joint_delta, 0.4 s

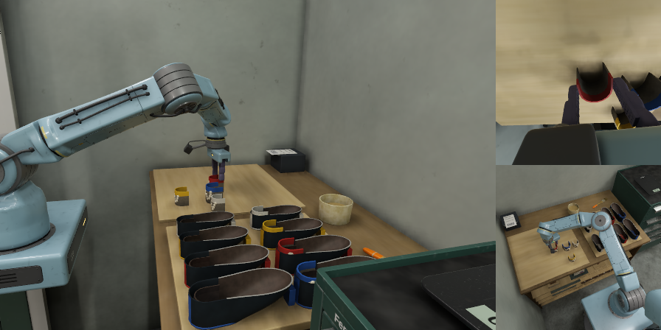R joints 6 64 64 86 -84 82 33, 583 262 67, 0 -1 -100, 18 -98 1, 47. Torso joints 468. Camera 357 -820 416, 29 92 -28, 96 -29 3

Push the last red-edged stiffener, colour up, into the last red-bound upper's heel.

R501492502499505506494495
